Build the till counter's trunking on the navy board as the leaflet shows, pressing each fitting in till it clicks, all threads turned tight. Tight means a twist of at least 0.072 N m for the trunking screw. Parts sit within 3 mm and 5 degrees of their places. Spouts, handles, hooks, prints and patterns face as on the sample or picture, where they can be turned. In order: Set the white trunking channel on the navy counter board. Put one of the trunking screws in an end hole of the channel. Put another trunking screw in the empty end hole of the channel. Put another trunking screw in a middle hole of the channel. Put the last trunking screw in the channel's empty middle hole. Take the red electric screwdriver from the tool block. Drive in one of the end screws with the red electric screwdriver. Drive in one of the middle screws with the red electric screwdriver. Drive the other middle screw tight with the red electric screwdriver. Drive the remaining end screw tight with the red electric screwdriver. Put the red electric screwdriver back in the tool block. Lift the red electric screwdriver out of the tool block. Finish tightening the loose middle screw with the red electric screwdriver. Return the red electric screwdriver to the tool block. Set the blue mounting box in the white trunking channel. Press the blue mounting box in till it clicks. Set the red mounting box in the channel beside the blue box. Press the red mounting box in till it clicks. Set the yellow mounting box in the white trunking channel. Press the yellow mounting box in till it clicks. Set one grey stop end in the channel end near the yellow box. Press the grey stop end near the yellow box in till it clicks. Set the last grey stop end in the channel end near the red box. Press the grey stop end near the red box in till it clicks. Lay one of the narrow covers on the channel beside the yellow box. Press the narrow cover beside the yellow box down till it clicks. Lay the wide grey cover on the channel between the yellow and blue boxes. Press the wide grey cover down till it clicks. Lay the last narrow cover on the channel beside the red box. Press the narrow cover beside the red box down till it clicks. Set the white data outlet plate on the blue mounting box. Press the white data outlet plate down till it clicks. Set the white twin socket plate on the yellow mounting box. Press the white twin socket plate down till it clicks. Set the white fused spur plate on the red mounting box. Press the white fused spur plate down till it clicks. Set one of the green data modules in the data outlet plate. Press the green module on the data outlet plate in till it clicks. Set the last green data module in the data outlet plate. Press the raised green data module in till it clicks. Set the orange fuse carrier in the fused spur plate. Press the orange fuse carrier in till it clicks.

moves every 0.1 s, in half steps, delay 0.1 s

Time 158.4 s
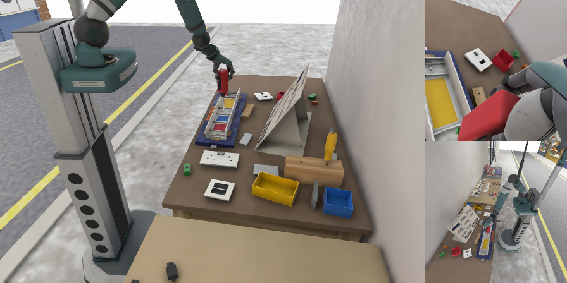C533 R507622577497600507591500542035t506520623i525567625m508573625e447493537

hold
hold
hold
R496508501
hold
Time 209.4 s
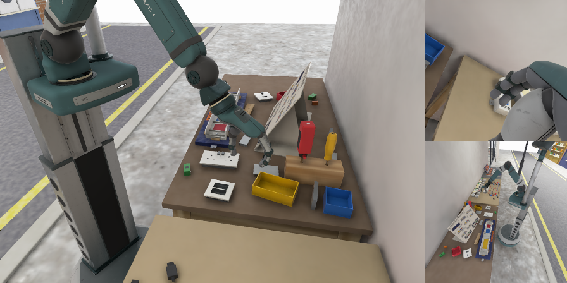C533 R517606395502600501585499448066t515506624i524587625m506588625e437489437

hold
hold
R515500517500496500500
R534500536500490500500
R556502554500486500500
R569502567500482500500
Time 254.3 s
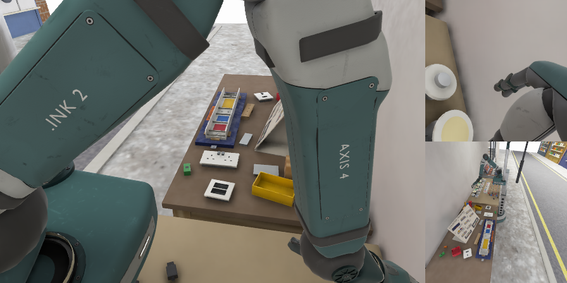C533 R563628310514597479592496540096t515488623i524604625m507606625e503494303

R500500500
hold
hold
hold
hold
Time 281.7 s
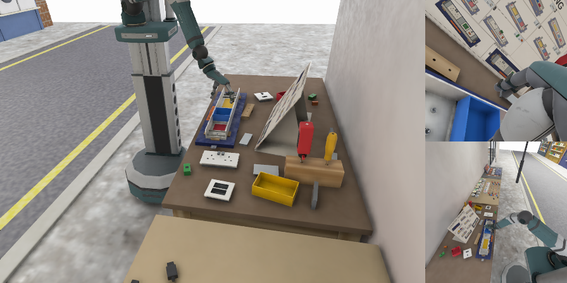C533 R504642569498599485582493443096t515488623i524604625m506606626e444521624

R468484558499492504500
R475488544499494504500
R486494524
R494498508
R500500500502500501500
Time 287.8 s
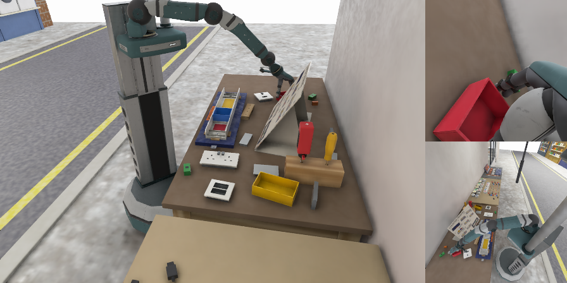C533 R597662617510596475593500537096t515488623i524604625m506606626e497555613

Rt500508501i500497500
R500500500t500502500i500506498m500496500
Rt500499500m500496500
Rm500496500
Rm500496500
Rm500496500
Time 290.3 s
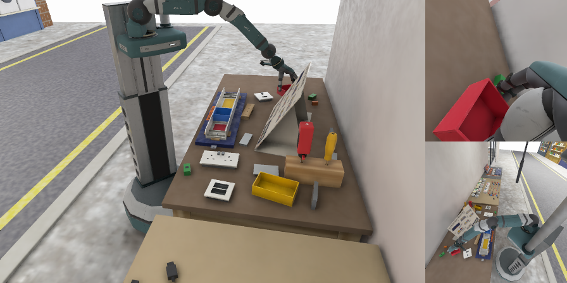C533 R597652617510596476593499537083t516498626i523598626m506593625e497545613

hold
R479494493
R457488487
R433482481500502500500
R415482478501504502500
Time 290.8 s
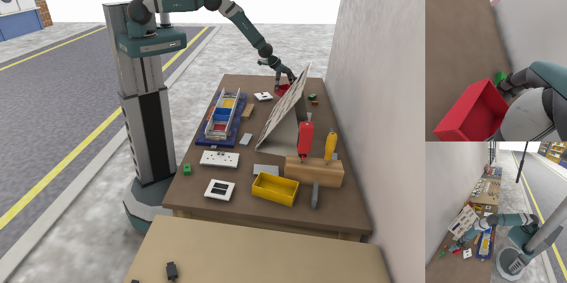C533 R589650615510596475593499536083t516498626i523598626m506593625e496535612

R406480476501504502500
R404478474500504500500
R403478472500504500500t498506501
R403480471501506502500
R403480472501506502500
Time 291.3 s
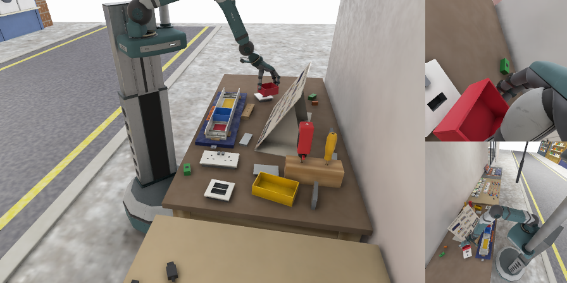C533 R566645609510596475594499533083t515497625i523598626m506593625e491519609

R405480472501506502500
R410480473499506502500
R416482475501506502500
R433486481
R450490485501504502500
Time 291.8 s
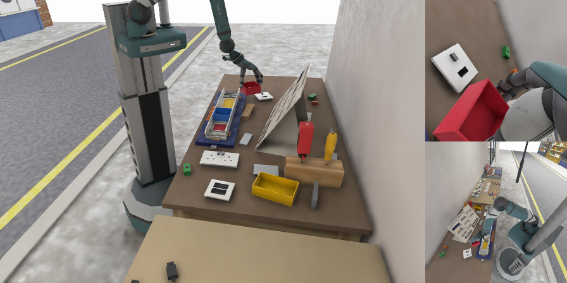C533 R542640602508596475596499528084t515497625i523598626m506593625e485505606

R472494489
hold
hold
hold
R498500501 B501500495
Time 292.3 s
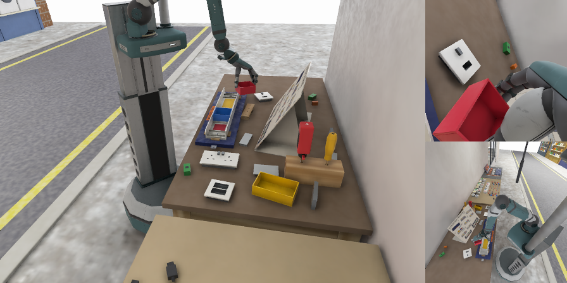C533 R537639601507597475596500526084t515497625i523598626m506593625e483502604

B505500483
R500500500 B511500466
R501500496500500500500t500507501m500493500 B517499447
B521499431
R501500496 B522498423
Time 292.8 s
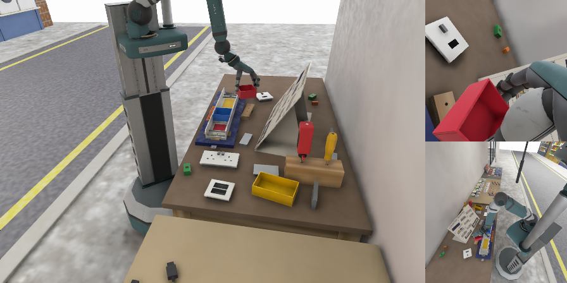C533 R537639584505596474598500517083t515498625i523598626m506593626e483502595

B523498420
R498498501 B522498425
B519498435
B514498449
B509499468
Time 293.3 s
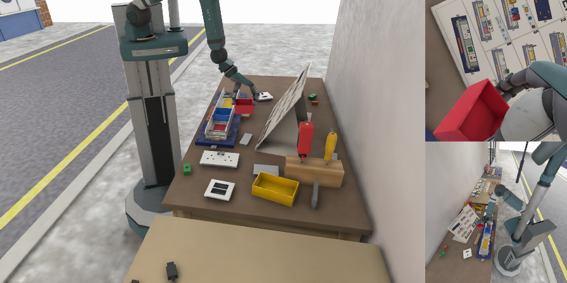C533 R529639544498597474600500494083t515498625i523598626m506593626e480502567

R501498504
hold
hold
hold
hold
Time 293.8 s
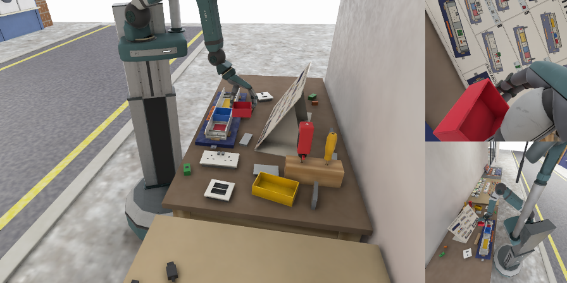C533 R527639538497596474599500490083t515498625i523598626m506593626e478502561

hold
hold
R481502501500502500500
R460506500500504500500
R439510498500506500500
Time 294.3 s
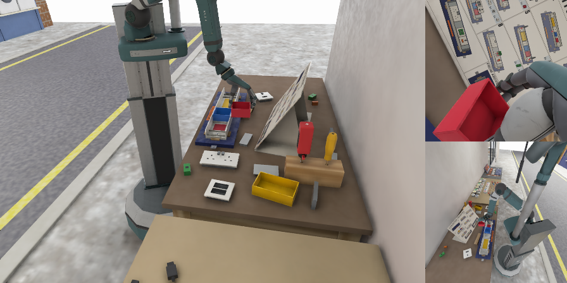C533 R525640539497597474599500489083t515498625i523598626m506593626e478502561

R423512497500508500500
R422512498500510500500
R428512496501510502500
R442510495500508503500
R458506496498506501500
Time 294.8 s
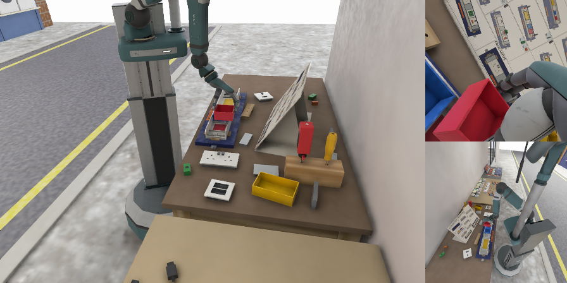C533 R506643538495597475598500481083t515498625i523598626m506593626e476503556

R476502498
hold
R499500498
hold
hold
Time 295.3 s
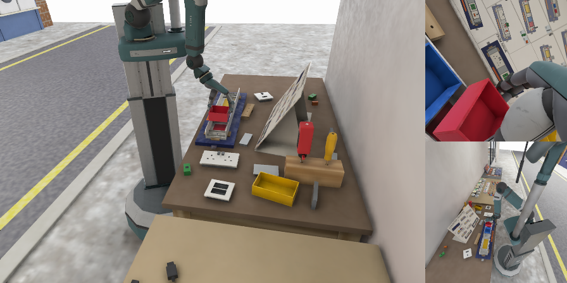C533 R502643538495596474598500480083t515498625i523598626m506593626e475503554

R500502500
R500508500
R500510500
R500510500
R500510500
R500508500
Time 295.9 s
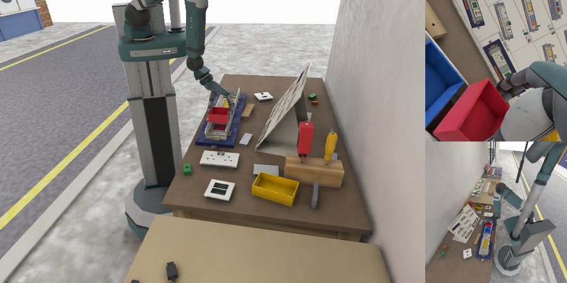C533 R502645538494596474598500480083t515498625i523598626m506593626e476505553

R498508501
R498508501
R500506500
hold
hold
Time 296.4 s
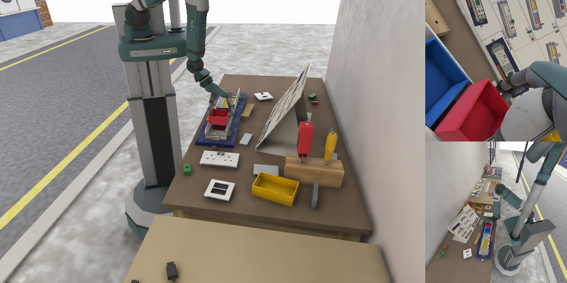C533 R502648538494596474598500480083t515498625i523598626m506593626e477508553

hold
R500508500
R500520500
R500522500
R500520500
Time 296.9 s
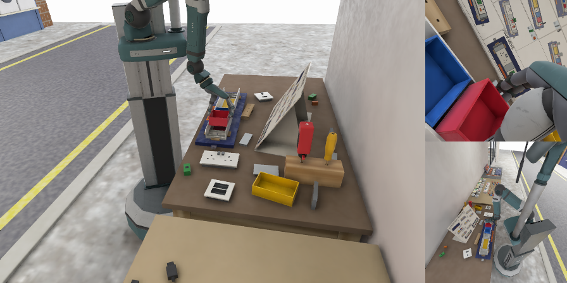C533 R502650538495596474598500480083t515498625i523598626m506593626e478510552

hold
R498504501499500498500
hold
hold
Rt500504500m500494500
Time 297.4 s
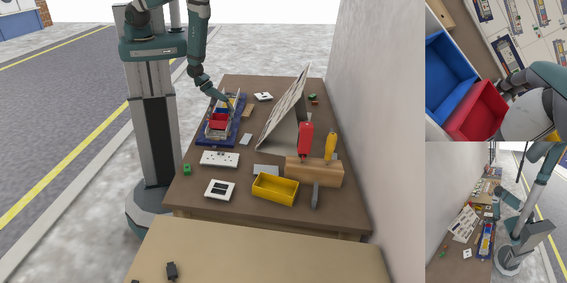C533 R502653538495596474598499480083t515498625i523598626m506593626e480513551

Rt500501500m500498500
Rt500499500i500501500m500501500
Rt500499500i500499500m500502500
Rm500501500
Ri500499500m500504500
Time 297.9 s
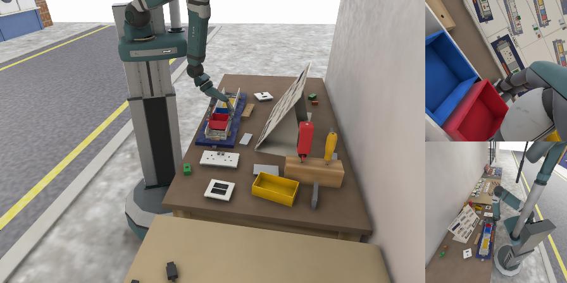C533 R502653538495596474598499480085t515496625i523598626m506595626e480513551

Rt500499500i500502500m500506500
R500498500t500503499i501498499m500494499
R500486500t500509499i501492499m500489499
R502476499t500509500i500492499m500489500
R504482495503506498500t500505499i500492499
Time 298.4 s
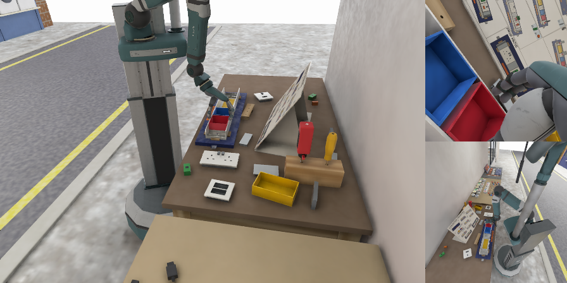C533 R502651538495596474598499480074t515502625i524592626m506589625e478510552

R508494491506512495500t500504500i500496500m500497500
R513500488508514494500t500504500i500496500
R515502489510516493500t500504500m500497499
R515500489510516493500t499500500i500501500m501500500
R513500488508516491500t499500500i500499500m500501500
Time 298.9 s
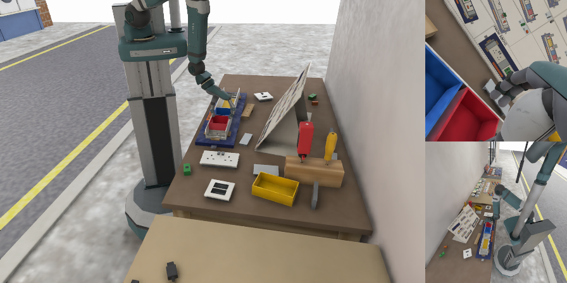C533 R504650536497598480595497470062t516508624i524586625m506585625e478510551

R513500488510518490500i500499500
R516502488510518490500i500499500
R516506488510516493500
R512514489508514494500
R505532494504508495500
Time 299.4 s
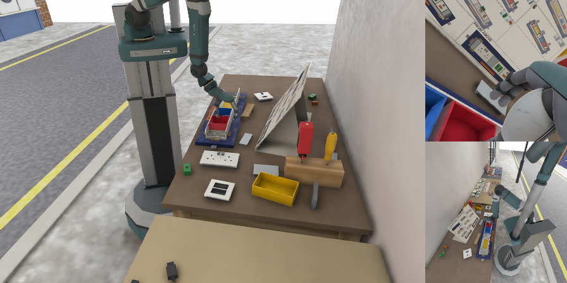C533 R509650533502599489589493455063t515508624i524585625m506586625e478511550

R502548499
R500546500500500500500
R500534500
R500524500
R498516501
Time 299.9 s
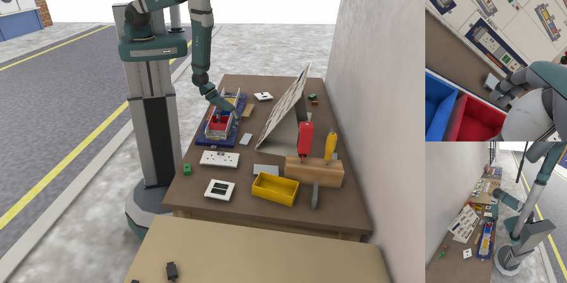C533 R510660532504600491587492452063t515508624i524585625m506586625e481521547

R497518500t501501500
R499524498
R500528500
R500530500
R498530501
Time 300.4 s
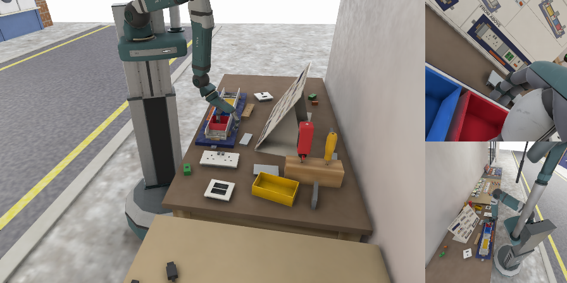C533 R510661532502600492587494452063t515508624i524585625m506586625e481522547

Rt501501501
hold
Rt501501502
R498524501
R498506501
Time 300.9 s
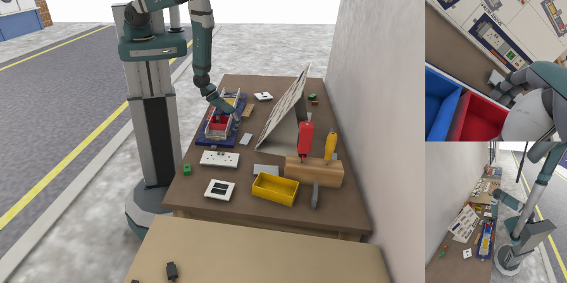C533 R510662532501600493587496452062t515509624i524585625m506586625e481522547

R500482500t502494501i500506500m500505500
R508446497t502481499i500514500m500516500
R518416494496498495500t500483499
R538412487496494501500t499490499i500509500
R559422479495490504500i500504500
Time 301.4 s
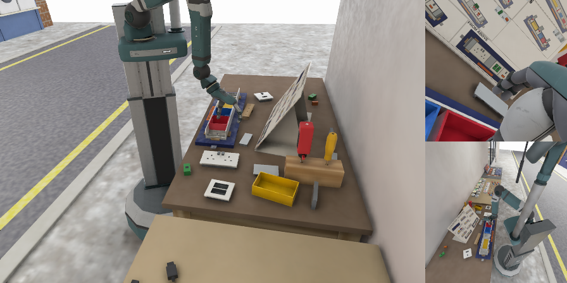C533 R512649531503600491588493453092t516492624i524598626m506600625e478513549

R577432473495488504500
R581440472496488505500
R577446473496490505500
R571452475495490504500
R562458479497492502500
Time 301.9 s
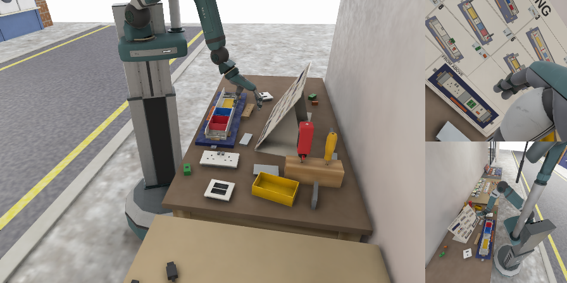C533 R532632524500599487593495462095t515492624i524601626m506601625e474501556

R547468486497494502500
R524482492
hold
hold
R500502500500500500500
hold
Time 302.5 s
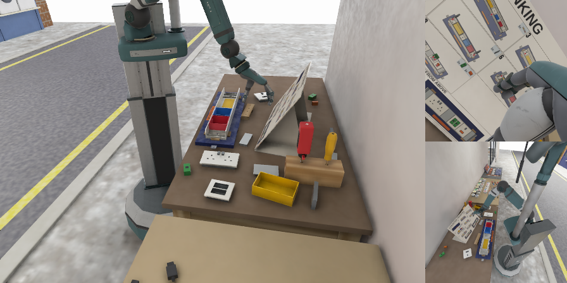C533 R540627521499599486594496466095t515492624i524601626m506601625e473499557

R500500503 B500500499
B503500495
R500500500 B508500488
B515500481
B522500475
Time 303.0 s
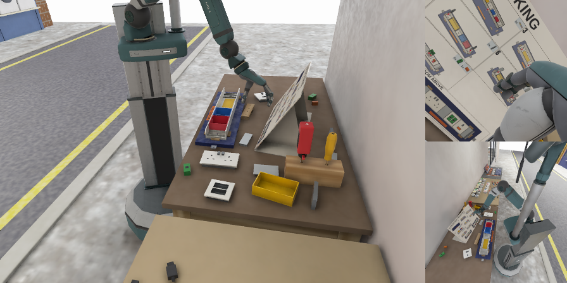C533 R538626515499599486593496463095t515492624i524601626m506602625e472499551

B528500470
R499500498 B533499463
R497500497 B537499455
B542499448
B547498442
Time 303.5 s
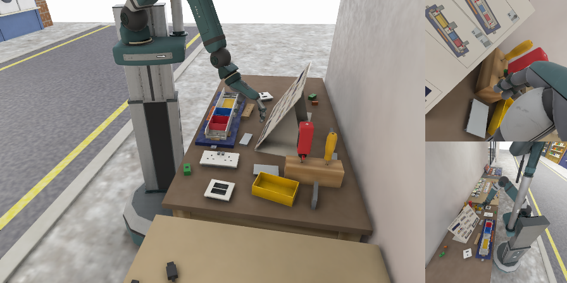C533 R526627483497599486587496450095t515492624i524601626m506601625e466499530

B551498434
B553497429
B556497424
R496500500 B558497422
B560496419
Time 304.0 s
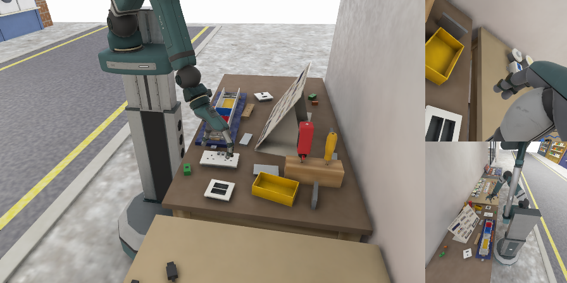C533 R492627430493599487571496430095t515492624i524601626m506601625e446499491

B561496416
B560496418
R499498502 B560496418
B559496418
B557496422
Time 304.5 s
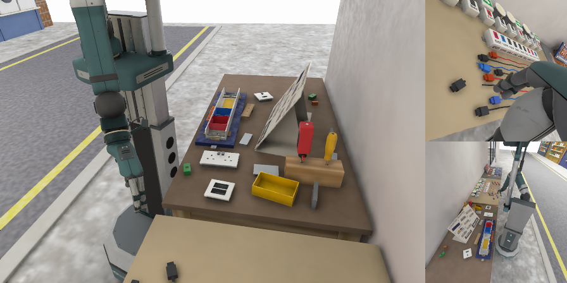C533 R436627381490599490546496412095t515492624i524601626m506601625e411499452

B554496426
B551496430
B547497437
R500498502 B543497443
B538497448
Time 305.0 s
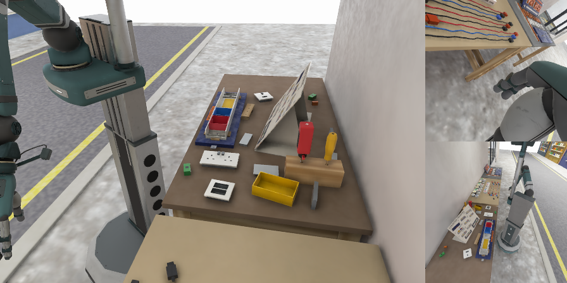C533 R376627353487599493521496402095t515492624i524601626m506601625e371499429

B533498456
B528498465
R502498502 B521499473
B515499481
B509499488
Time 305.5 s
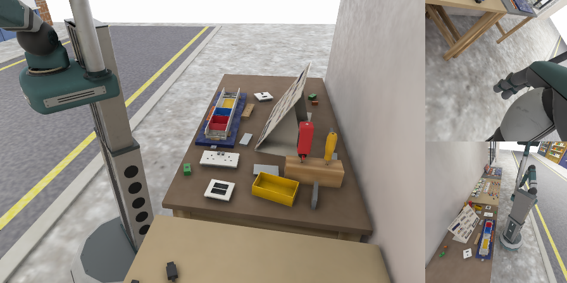C533 R337627345487599496504496400095t515492624i524601626m506602625e345499421

R502500501
hold
hold
hold
hold
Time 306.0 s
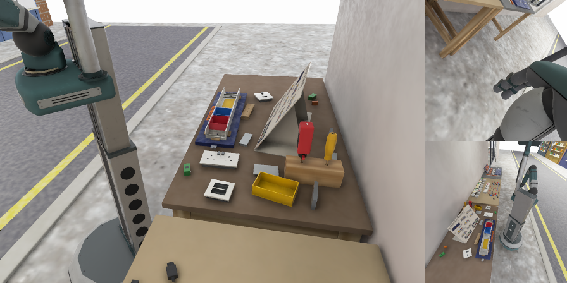C533 R334627345486599496503496400095t515492624i524601626m506602625e342499420

hold
hold
hold
B500500500
B502500503
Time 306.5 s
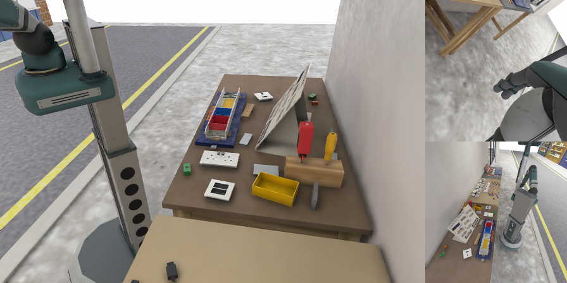C533 R333627345486599496503496400095t515492624i524601626m506601625e342499420

B505500507
B509500513
B512500519
B515500525
R502500500 B518501530
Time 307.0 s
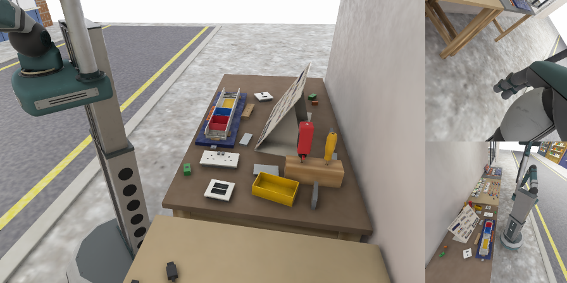C533 R333627342487599495505496400095t515492624i524601626m506601625e341499418

B522501535
B526501539
B529502544
B531502549
B534502552
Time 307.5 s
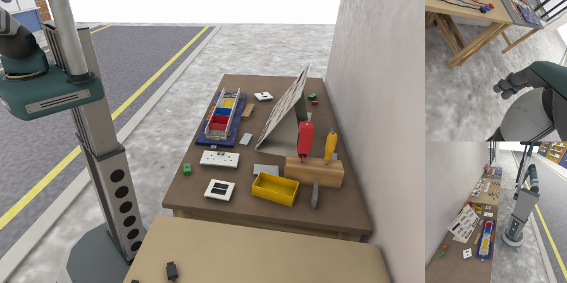C533 R341627333487599494516496401095t515492624i524601626m506602625e340499409

B537503555
R500500500 B541503560
B543504561
B545504563
B547504566
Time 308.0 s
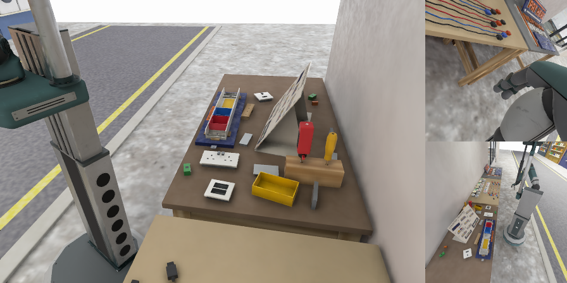C533 R358627319489599491536496407095t515492624i524601626m506601625e342499393

B550504568
B553505571
B554505572
B556505573
R502500501 B557505574
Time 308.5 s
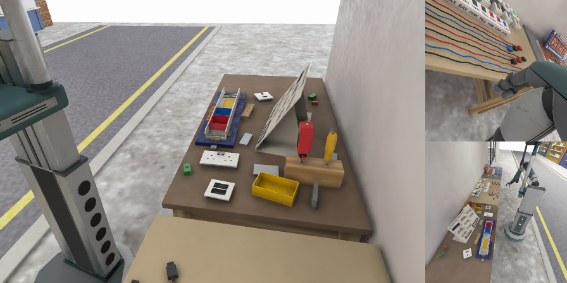C533 R384627307492599489559496419095t515492624i524601626m506602625e348499374

B559505576
B560505579
B561506581
B563506583
R502500501 B563506582
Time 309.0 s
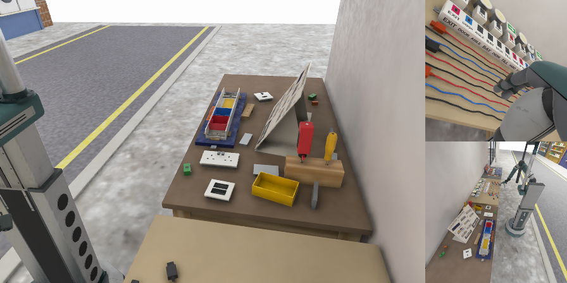C533 R416627300495599487580496441095t515492624i524601626m506602625e362499354

R501500498500500500500 B563506583
R501500501 B564506584
B565506585
B564506585
B564506584
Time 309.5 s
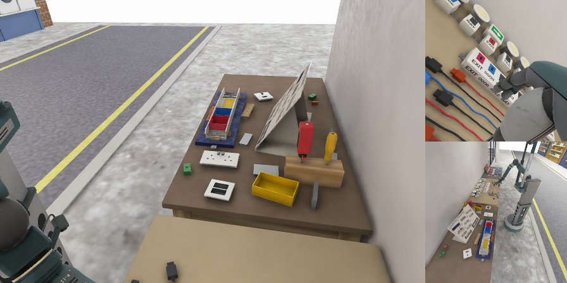C533 R450627304500599486595496470095t515492624i524601626m506602625e382499337

B564506583
B563506583
B562506581
B562506580
B561505578
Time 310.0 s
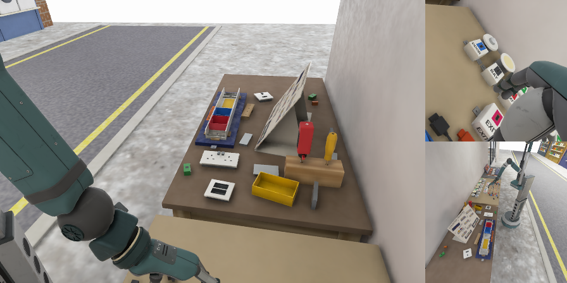C533 R482627320504599487600496503095t515492624i524601626m506602625e407499329

B560505576
R500500500 B559505575
B557504573
B556504569
B554504567
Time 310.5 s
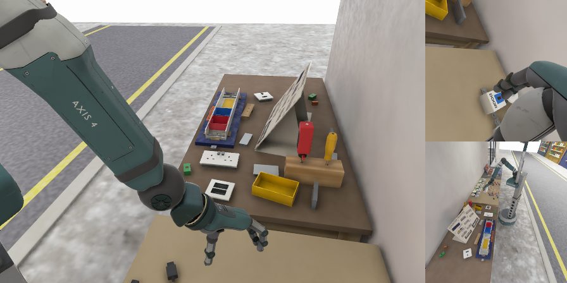C533 R506627343508599489594496533095t515492624i524601626m506602625e432499329

B552503566
B550503563
R500500500 B547503560
B545503557
B543502553
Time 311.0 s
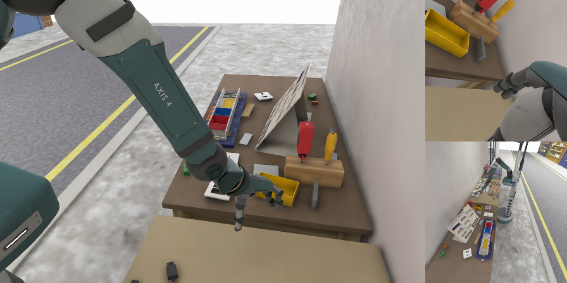C533 R520627368511599491582496557095t515492624i524601626m506602625e452499334

B540502549
B537502547
B535501544
R498498499 B532501539
B529501536
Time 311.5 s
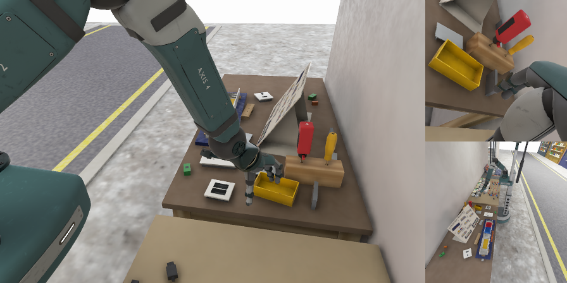C533 R526627389513599494569496572095t515492624i524601626m506601625e466499342

B526501532
B524500527
R500500500 B520500523
B516500521
B513500518
